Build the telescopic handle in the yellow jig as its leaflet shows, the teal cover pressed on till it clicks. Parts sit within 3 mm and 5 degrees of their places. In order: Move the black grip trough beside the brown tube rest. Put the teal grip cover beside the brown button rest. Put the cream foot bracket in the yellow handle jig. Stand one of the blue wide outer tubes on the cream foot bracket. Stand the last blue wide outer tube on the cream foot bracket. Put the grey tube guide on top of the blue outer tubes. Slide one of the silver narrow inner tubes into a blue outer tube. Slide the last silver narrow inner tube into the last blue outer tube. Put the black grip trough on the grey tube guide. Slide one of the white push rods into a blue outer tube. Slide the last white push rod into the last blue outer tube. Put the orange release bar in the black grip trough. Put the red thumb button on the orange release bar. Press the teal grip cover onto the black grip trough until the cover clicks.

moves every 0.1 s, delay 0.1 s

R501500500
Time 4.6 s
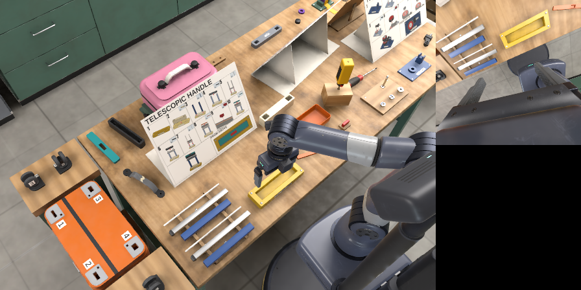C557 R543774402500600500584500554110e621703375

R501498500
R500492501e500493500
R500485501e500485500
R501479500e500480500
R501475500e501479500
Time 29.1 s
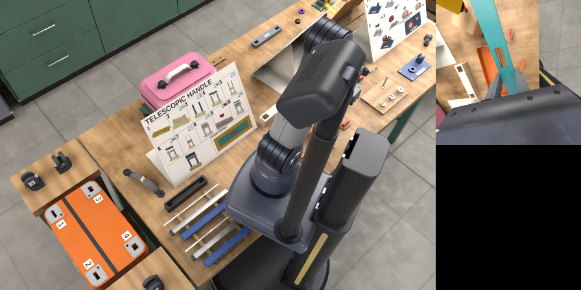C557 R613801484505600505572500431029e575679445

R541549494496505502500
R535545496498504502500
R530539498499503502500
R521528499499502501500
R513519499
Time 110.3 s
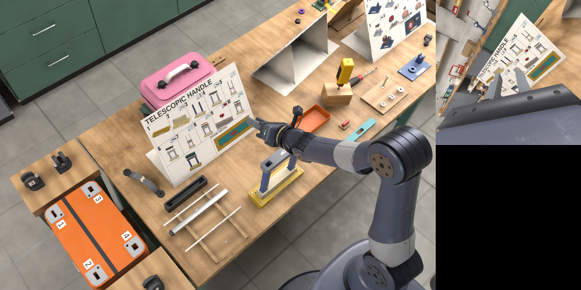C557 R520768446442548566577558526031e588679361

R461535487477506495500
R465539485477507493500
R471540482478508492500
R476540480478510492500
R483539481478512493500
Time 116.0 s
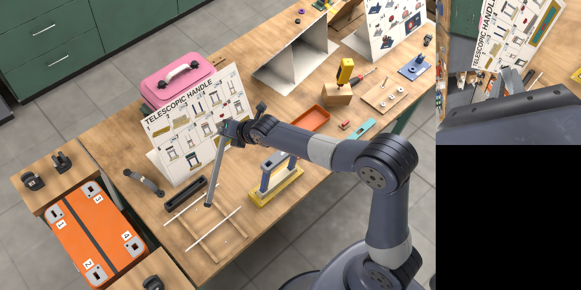C557 R506758435449568553584553513018e588676353

R524450501525490502500
R528450498525492503500
R532451493525494504500
R536454490525496504500
R536459486526497502500
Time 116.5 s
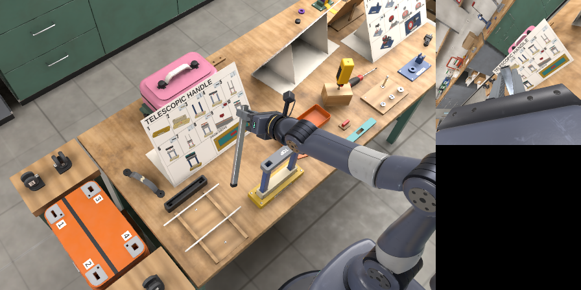C557 R523729431437531571577539551018e606671336

R535464484526497499500
R531471482525498496500
R525478481524498494500
R519487483521498494500
R514496487516499495500
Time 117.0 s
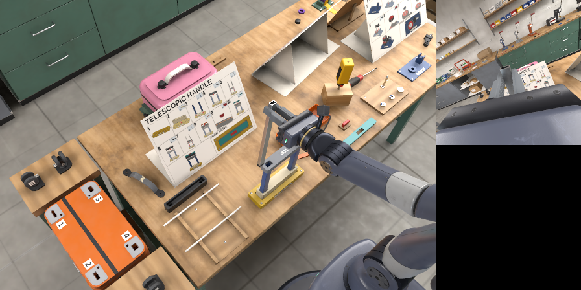C557 R537718422435506576576509564018e619671321

R509504492510500496500
R504509496505500498500
R501511499
R500510500
R500506500
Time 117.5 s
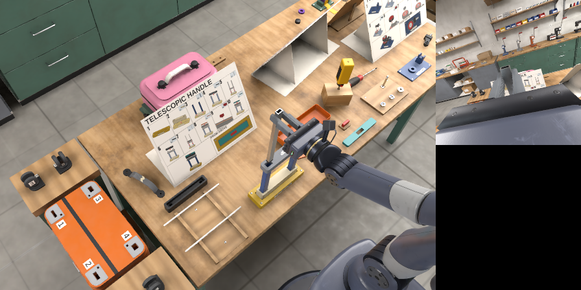C557 R539722420435500576576500565018e618671322

hold
hold
hold
R501501501
R501503501
R500505501
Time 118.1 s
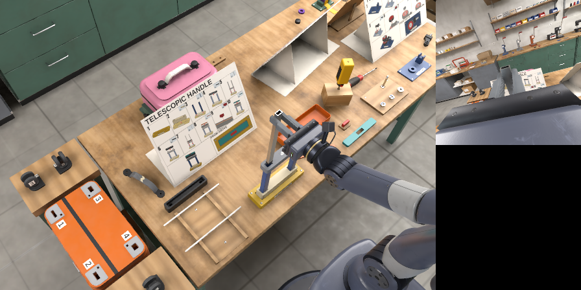C557 R539723420435500576576500565018e617671323

R500507501
R500508500
R500507500
R500504500
R501502500
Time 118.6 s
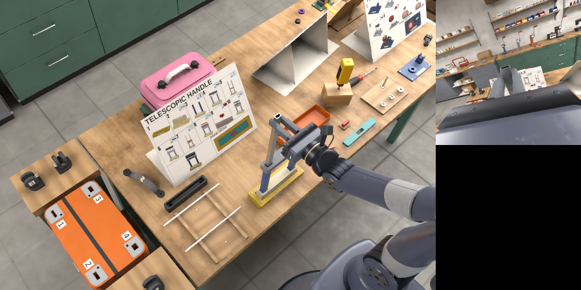C557 R539726420435500576576500565018e615670326

R501502500
hold
hold
hold
R500504501
R500510501
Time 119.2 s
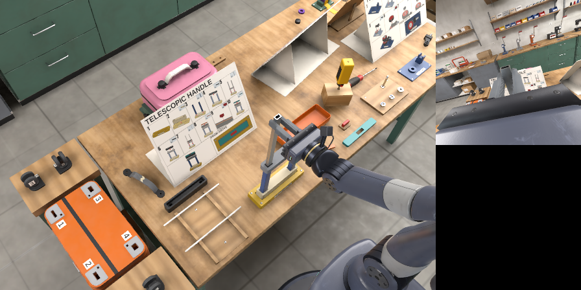C557 R539728420435500576576500565018e614670327

R500519501
R500526500500499500500
R500532501
R501537501
R501540500
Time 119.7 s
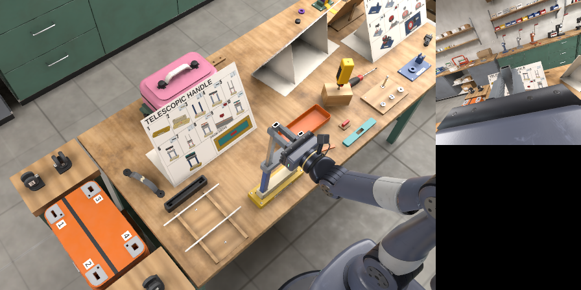C557 R539740420434500576576500566018e604671341

R500540500
R500539500
R501539500
R501539500
R501538500
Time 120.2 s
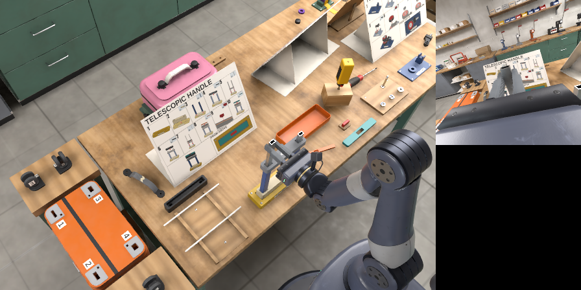C557 R538762420434501576576500566018e585681365

R501534500
R501529500
R501522500
R501516499
R501510499
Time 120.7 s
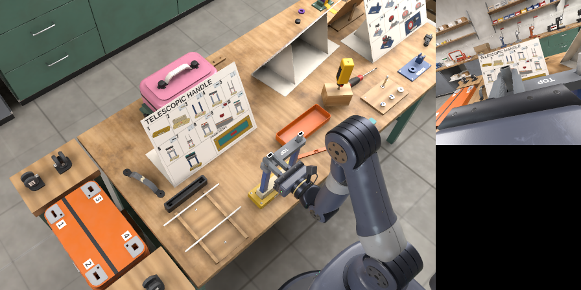C557 R538778420434500576576500566018e573695380

R501505500
hold
hold
R500502500500500500532
hold
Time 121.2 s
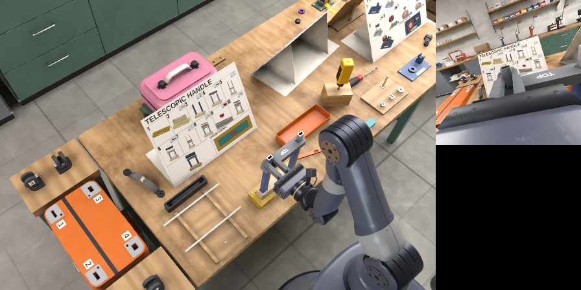C557 R539779420434500576576500566018e573696381

hold
hold
hold
hold
R501499500
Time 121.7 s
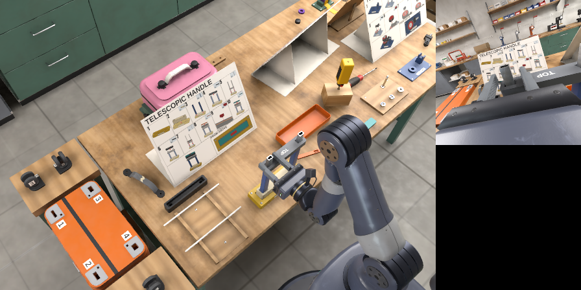C557 R538780420434500576576500566050e572696382

R501495500
R501491500
R499484500500500499500
R495478500501500497500
R487474499502498494500
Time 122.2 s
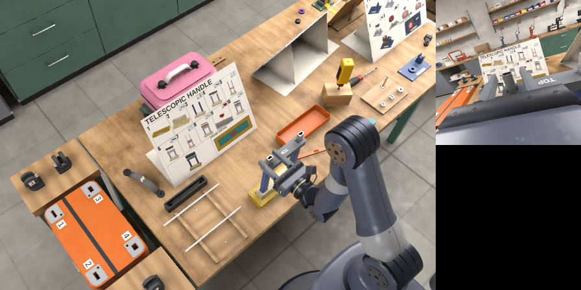C557 R537773421434501576576498566050e577689375

R477474500503495491500
R465479500504493485500
R457488500504492480500
R453500500503490477500
R452510500501489475500
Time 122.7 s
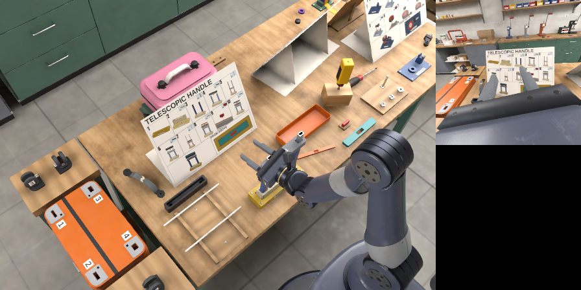C557 R518766421428517567562473574050e584679358

R455520501500489474500
R458527500499489474500
R462533500498489475500
R465536500497489475500
R468540500495490475500
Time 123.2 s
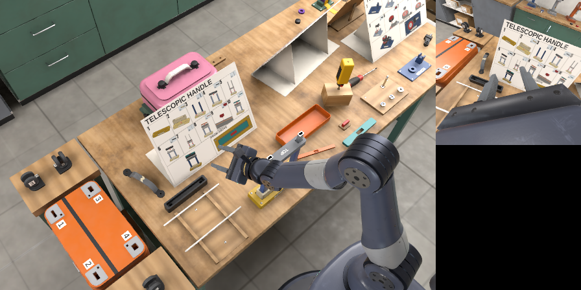C557 R495780421432552552527452584050e574683360

R471542500494491475500
R474542499493490476500
R477540498492489476500
R480538498493487476500
R484535499494486477500
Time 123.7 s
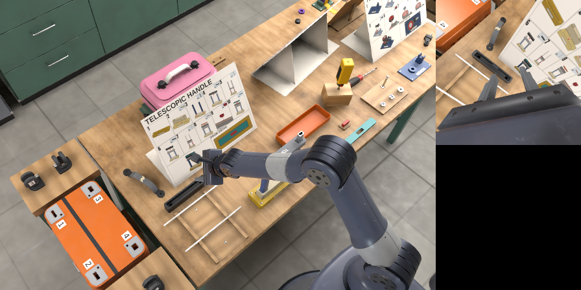C557 R479805421458586529483461591050e558697367

R487531499493485478500
R489528499493484479500
R491525500493483480500
R493520500492483482500
R496515500492485484500
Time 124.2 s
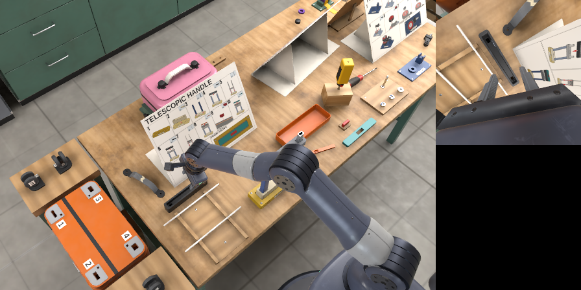C557 R474818421486599510448484584050e543719375

R499510499493487487500
R500506499495490491500
R501503500496493495500
R501501500498497498500
hold
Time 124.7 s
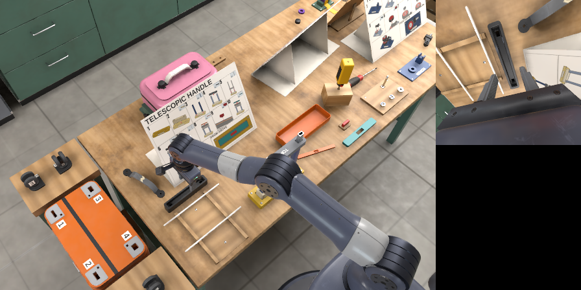C557 R473821421500600500434500575050e538733378

R501499499500500500500
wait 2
R500502499
R499506498
R498511497
R498515496
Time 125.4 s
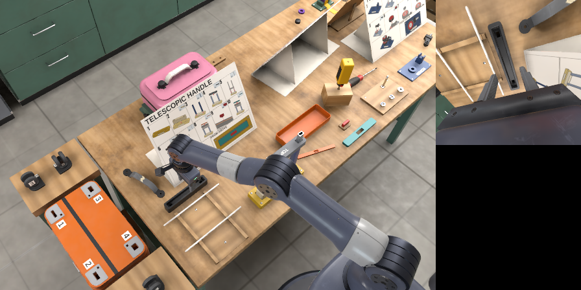C557 R472823420500600500434501575050e538735378

R498518495
R498519496501500500500
R499517498
R501516499
R501513500
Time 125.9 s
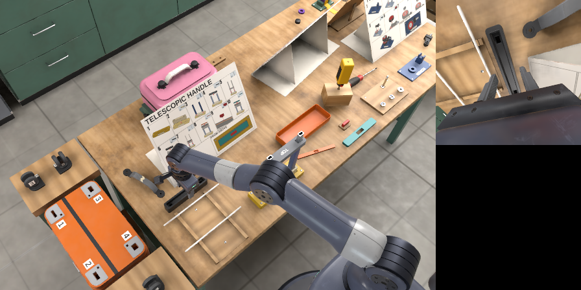C557 R471834419501600500434500575050e535741378

R501511500
R501507500
R502504500
hold
hold
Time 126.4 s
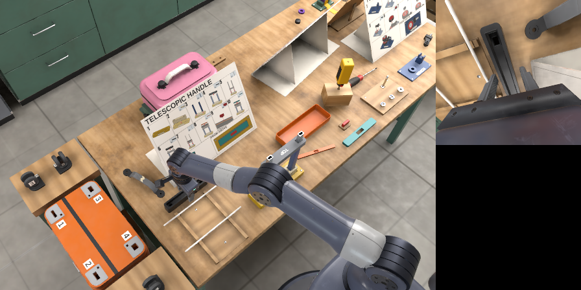C557 R471838419501600500434500575050e535744378

R501499500
hold
R501499500500500500460
R501499500500500500460
R501499500500500500460
R501499500500500500462
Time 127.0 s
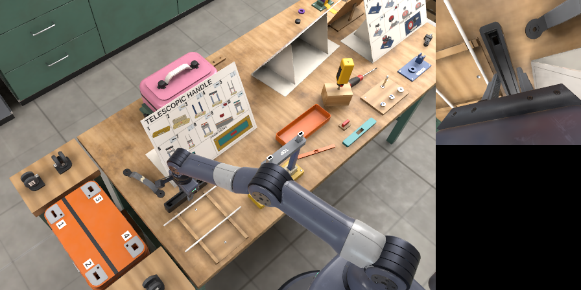C557 R470838419501600500434500575030e535744378

hold
hold
hold
R502495500
R502490500500501500500
R503483501500503501500
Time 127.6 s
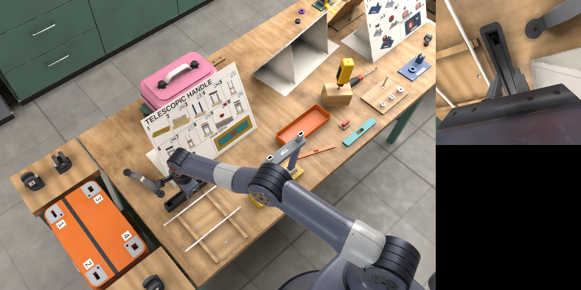C557 R471836419501600500435500576029e535743378

R506478501500507500500
R510474503500513500500
R514472504500518500500
R517472505499522500500
R520473505499526500500
